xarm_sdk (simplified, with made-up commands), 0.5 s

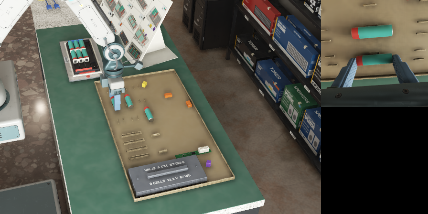R 491 -46 30, 1 0 -100, 0 -100 0, 64. Base. Camera 219 -1300 1105, 25 71 -65, 95 -30 4
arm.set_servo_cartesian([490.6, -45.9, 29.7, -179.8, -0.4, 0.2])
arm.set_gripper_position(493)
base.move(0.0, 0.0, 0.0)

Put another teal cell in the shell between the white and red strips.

arm.set_servo_cartesian([483.4, -9.6, 67.0, -180.3, -0.4, 26.1])
arm.set_gripper_position(416)
base.move(0.1, 0.0, 0.0)
